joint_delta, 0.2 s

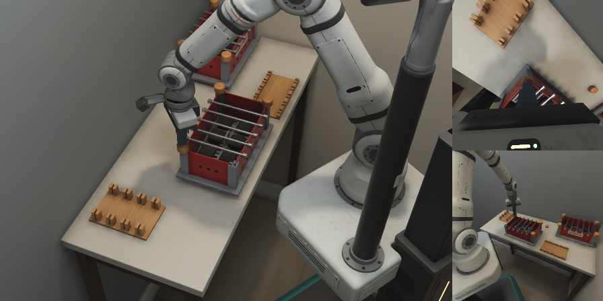R joints -39 26 116 0 38 -39, 424 290 146, 0 0 -100, 98 -21 0, 0. Torso joints 545. Base. Camera -520 819 1271, 56 -39 -73, -57 -82 0

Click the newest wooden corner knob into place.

R500516501500485500501 B500500500
